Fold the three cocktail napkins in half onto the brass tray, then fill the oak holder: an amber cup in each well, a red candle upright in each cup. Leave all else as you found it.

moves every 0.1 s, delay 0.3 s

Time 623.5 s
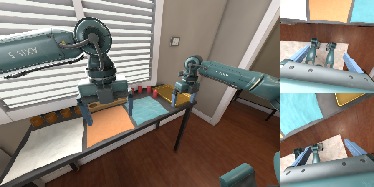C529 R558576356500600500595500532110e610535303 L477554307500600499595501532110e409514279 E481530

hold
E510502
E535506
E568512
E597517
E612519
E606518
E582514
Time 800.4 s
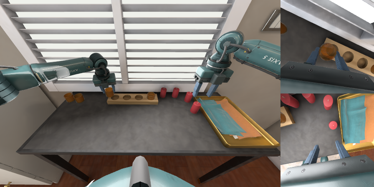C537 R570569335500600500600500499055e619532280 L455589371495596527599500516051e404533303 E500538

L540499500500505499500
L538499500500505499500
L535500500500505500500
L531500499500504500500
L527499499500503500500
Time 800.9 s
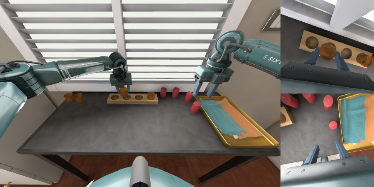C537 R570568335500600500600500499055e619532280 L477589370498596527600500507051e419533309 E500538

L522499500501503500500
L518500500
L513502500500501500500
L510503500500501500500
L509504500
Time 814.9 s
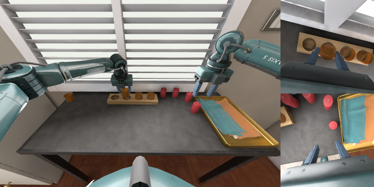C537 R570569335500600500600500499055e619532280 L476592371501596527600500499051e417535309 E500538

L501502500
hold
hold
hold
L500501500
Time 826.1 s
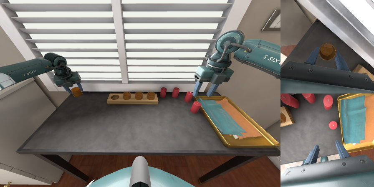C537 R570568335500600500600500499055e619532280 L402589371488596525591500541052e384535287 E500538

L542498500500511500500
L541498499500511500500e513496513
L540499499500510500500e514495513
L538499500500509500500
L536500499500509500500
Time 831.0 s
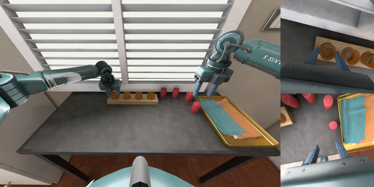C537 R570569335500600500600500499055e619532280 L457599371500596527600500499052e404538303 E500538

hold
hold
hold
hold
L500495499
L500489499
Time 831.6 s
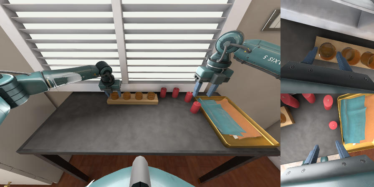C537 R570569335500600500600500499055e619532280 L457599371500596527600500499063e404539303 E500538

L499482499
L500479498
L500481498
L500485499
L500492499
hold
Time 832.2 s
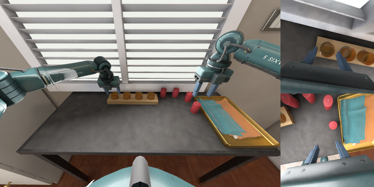C537 R570569335500600500600500499055e619532280 L457590371500596528600500499063e403535303 E500538

L500500500
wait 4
L500501501
hold
hold
hold
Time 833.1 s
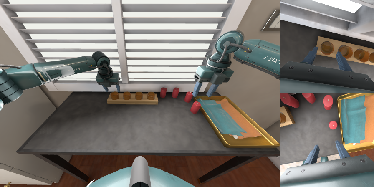C537 R570569335500600500600500499055e619532280 L457588371500596527600500499063e403534303 E500538

R502502502502500500500 L495498495499500500503
R504504504505500500500 L489496490498500500505
R506505506508500500500 L484493487498500500500
R507506507509500500500 L481493485497500500503
R508507508510500500500 L478492482496500500500
R508507509511500499500 L476491480496500500503e481493484
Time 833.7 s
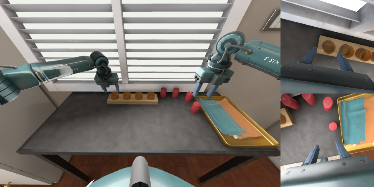C537 R572570337500600507600500499055e621533278 L453587367500597525600500499068e399533300 E500538

R509508509512500499500 L474490479495500500500
R509508509512500500500 L472490478495500501500
R508508509511500500500 L471490476495500501500
R507509508509500500500 L471490476495500500505
R506509506507500500500 L471490476495500500500
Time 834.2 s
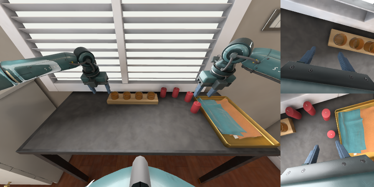C537 R576573341501597525600500499055e625536271 L441582358500598519600500499074e389530291 E500538

R505509505506500500500 L471489476494500500503
R504510504505500500500 L472489477495500500500
R503512504503500500500 L474491479495500500503
R503513503502500500500 L476492480495500501500
R502513503502500500500 L477492482496500501503
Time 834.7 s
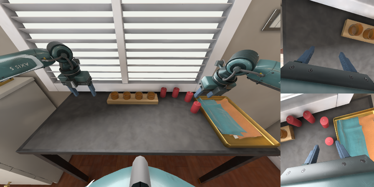C537 R579578344500592539600500499055e628538266 L426576345501600509600500499082e379530279 E500538

R502513502502500500500 L480492484497500500500
R502512502502500500500 L483493486497500500500
R502509502 L488495490497500500500
R501507502 L491497493
hold
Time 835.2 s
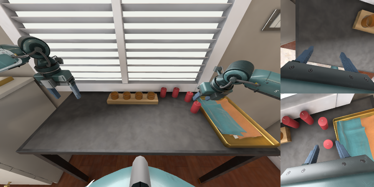C537 R580586346500590543600500499055e628541265 L413571334500600502600500499088e373531270 E500538

L499500499499500500503
hold
hold
hold
hold
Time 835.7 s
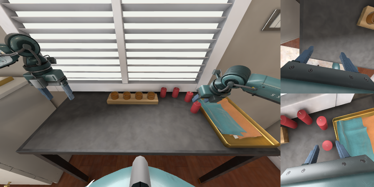C537 R581587347501590544600500499055e628541265 L410570332500600500600500499091e373531269 E500538

R500504500
R500508500
R500511500
R500512499
R500513500
R500512500
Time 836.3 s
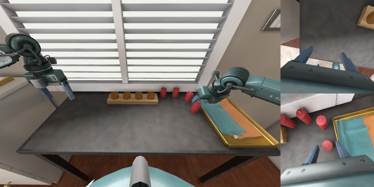C537 R581591346501590543600500499055e628542265 L410570332500600500600500499091e373531269 E500538

R500510500
R500507500
hold
R500501500
hold
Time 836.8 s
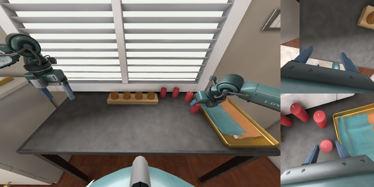C537 R580596346500590544600500499055e628543265 L410570332500600500600500499091e373531269 E500538

hold
R500500500500500500496
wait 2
R500500500500500500496
hold
R500500500500500500496
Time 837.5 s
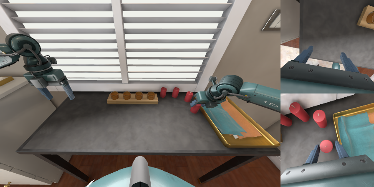C537 R580596346500590544600500499051e628543265 L410570332500600500600500499091e373531269 E500538

hold
R500500500500500500496
hold
R501501500500500500496
hold
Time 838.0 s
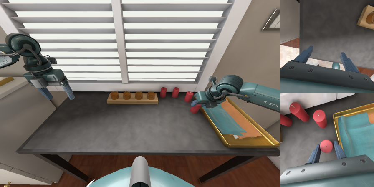C537 R580596347500590544600500499039e628543265 L410570332500600500600500499091e373531269 E500538

hold
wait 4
R500494500 L500500500
R500486500
R498478501e500492501
R498475501e500491502
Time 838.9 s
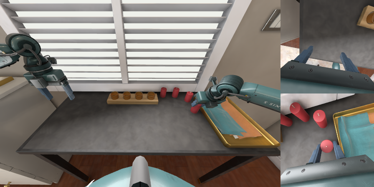C537 R581595346500590543600500499038e628543265 L410570332500600500600500499091e373531269 E500538

R498475501e498493502
R499476501e498494503
R499479501e499494502
R498485501
R495492501
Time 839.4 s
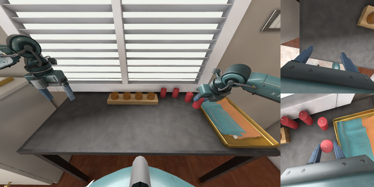C537 R580582347500590544600500499038e628540265 L410571332500600500600500499091e373531269 E500538

R492495502500499500500
R487497503500498500500
R483497503500498500500
R477498504500497500500
R473498505501496500500
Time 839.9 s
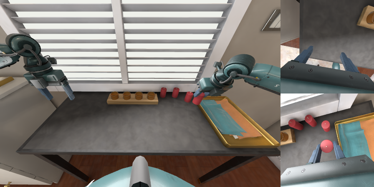C537 R576578348500590544600500500038e627538268 L410571332500600500600500499091e373531269 E500538

R469498505500496500500
R466498505500495500500
R462498507500495500500
R459498507500494500500
R457498507500494500500e475494528
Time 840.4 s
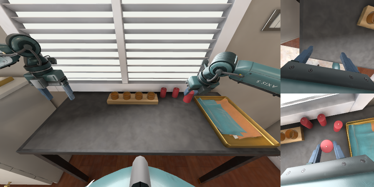C537 R559577351497590544600500508038e621538279 L410571332500600500600500499091e373531269 E500538

R454498508501494501500e473492527
R453498508501493501500e470495527
R451498508500493500500
R451498508500493500500
R450498508500493500500
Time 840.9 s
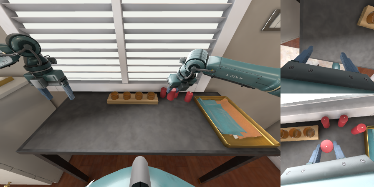C537 R538576354492590543598500518038e607535294 L410570332500600500600500499091e373531269 E500538

R450498508500493500500
R450499508501493500500
R451499509501493501500
R451499509500493501500
R452498508500494500500
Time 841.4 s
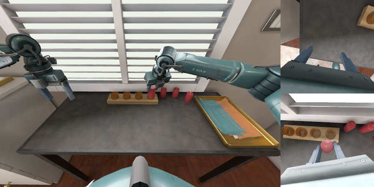C537 R511576359487590541595500531038e587534306 L410571332500600500600500499091e373531269 E500538

R455499507501494500500
R458499508501494500500
R460499508500495500500
R462499507500496501500
R466499506501496501500
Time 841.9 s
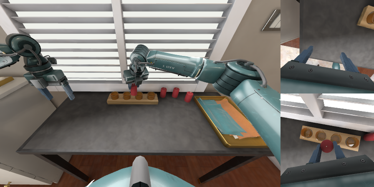C537 R483576364482590539590500543038e564534312 L410571332500600500600500499091e373531269 E500538

R471499506501497500500
R474499506500497500500
R478499506
R483500505
R487501504
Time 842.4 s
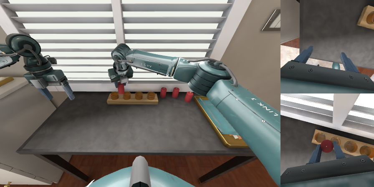C537 R467575368479590538587500548038e546533312 L410571332500600500600500499091e373531269 E500538

R489503504
R490505505
R491506505
R493507504
R494507503
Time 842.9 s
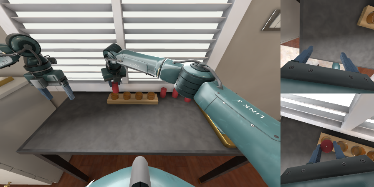C537 R460576370479590538587500548038e536534310 L410571332500600500600500499091e373531269 E500538

R495506503
R496504502
R498502501
hold
hold
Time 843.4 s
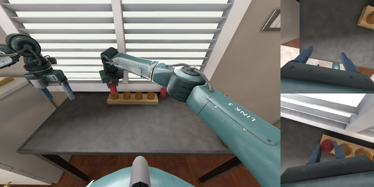C537 R457580372479590538588500548038e531536308 L410571332500600500600500499091e373531269 E500538

hold
R501502500
R501504500
R500506500
R500507500
R501507500
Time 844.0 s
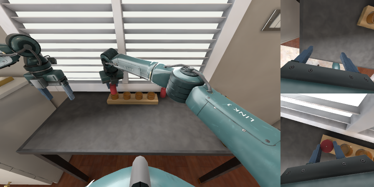C537 R457581372479590538588500548038e531536308 L410571332500600500600500499091e373531269 E500538

R501507500
R501506500
R500504500
hold
hold
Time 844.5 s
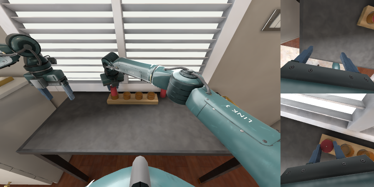C537 R458585372479590538587500548038e532538309 L410571332500600500600500499091e373531269 E500538

R500500500
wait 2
R500502500
R500504500
R500506500
R500507500
R501508500
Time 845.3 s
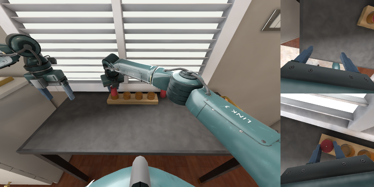C537 R457586372479590538587500548038e532539309 L410571332500600500600500499091e373531269 E500538

R501509500
R500508500
R499507500
R500505500
R500504500
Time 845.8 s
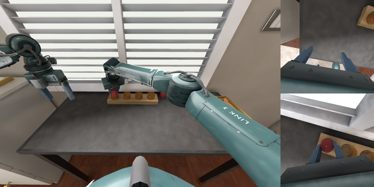C537 R457591372479590538588500548038e532541309 L410571332500600500600500499091e373531269 E500538

hold
hold
R500502500500499500516
hold
R500500500500500500500
R500499500
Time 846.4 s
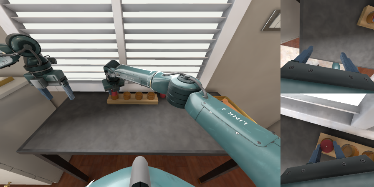C537 R457592372478590538587500549044e532542309 L410571332500600500600500499091e373531269 E500538

R500499500
R500495500
R501488499
R501481498
R501478498
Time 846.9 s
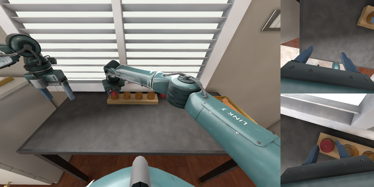C537 R457592372478590538587500549054e532542309 L410571332500600500600500499091e373531269 E500538

R501479498
R501484498
R500491499
hold
hold
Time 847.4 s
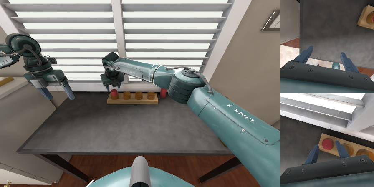C537 R458581371478590538587500549054e533536309 L410571332500600500600500499091e373531269 E500538

hold
hold
R508500500500501500500
R516500500500502500500
R523500500500503500500
R525500500500504500500
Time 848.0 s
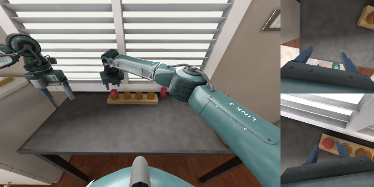C537 R460581371479590539588500548054e535536309 L410571332500600500600500499091e373531269 E500538

R528500500500504500500
R531500499500504500500
R535500499499505500500
R537500499499506500500
R539500499500506500500
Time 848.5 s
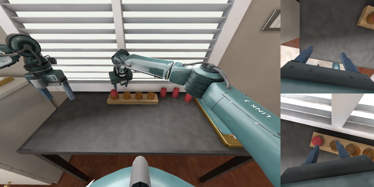C537 R473581370481590540591500542054e550535312 L410571332500600500600500499091e373531269 E500538

R541500499500506500500
R543499500500506500500
R544499499500506500500
R545500499499506499500e536504492
R546500499499506499500
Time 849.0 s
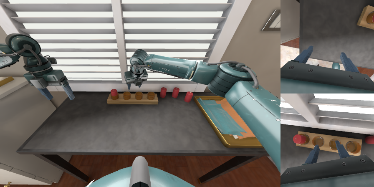C537 R495580370485590542595500532054e569535311 L410571332500600500600500499091e373531269 E500538

R546500499500506500500
R546500499500507500500
R546500499500507500500
R546500499499506500500
R545500499499506500500
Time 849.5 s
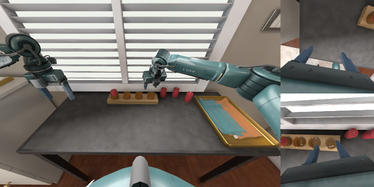C537 R520580369491590543598500521054e588536306 L410570332500600500600500499091e373531269 E500538

R544500499500506500500
R542500499500506500500
R541500498500505499500
R539500499500505499500
R537500499500505500500
